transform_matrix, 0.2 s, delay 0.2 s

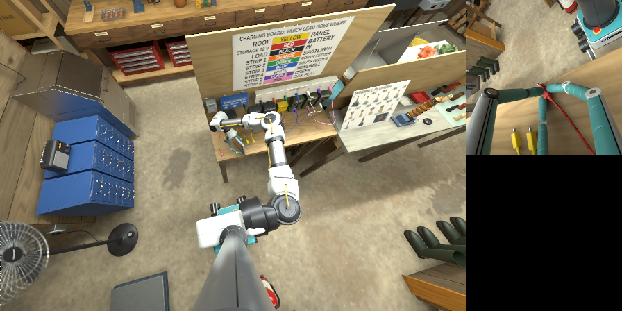R 458 -191 15, -57 -40 -72, 59 41 -70, 10, tips 0 -8 196, 12 4 199, -13 4 199. Base. Camera 41 -19 1046, 36 -9 -93, -24 -97 0
matrix: -0.571 0.588 -0.573 0.458 0.821 0.409 -0.399 -0.191 0.000 -0.698 -0.716 0.015; gripper: 0.010; thumb: 0.000 -0.008 0.196; index: 0.012 0.004 0.199; middle: -0.013 0.004 0.199
base: 0.000 0.000 0.000

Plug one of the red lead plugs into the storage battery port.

matrix: -0.535 0.612 -0.583 0.457 0.845 0.388 -0.369 -0.192 0.000 -0.690 -0.724 0.015; thumb: 0.000 -0.007 0.196; index: 0.011 0.004 0.199
